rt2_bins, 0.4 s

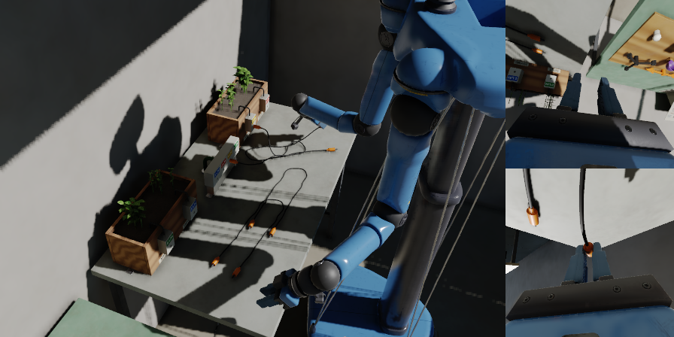R 254 -534 89, -46 -45 -76, 69 -72 0, 14. L 412 438 168, 70 -10 -71, 14 99 0, 30. Base. Camera 357 1228 1350, 9 -75 -66, -99 -12 1

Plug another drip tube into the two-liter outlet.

0 158 161 140 126 132 188 255 128 128 128 128 128 128 174 128 128 128
